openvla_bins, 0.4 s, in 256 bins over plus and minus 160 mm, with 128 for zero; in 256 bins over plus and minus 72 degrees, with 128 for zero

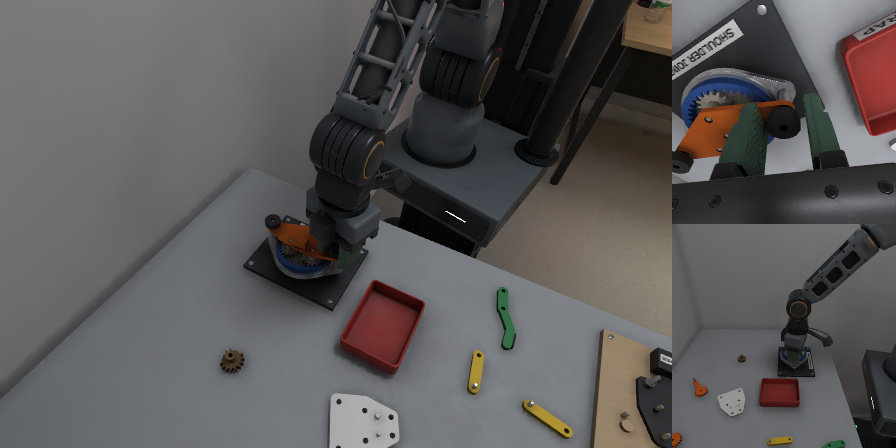R 4 37 628, -5 67 74, 69 56 -45, 34. Base. Camera 566, 5 -67 -74

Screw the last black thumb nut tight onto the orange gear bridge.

128 128 128 126 150 152 51 128 128 128
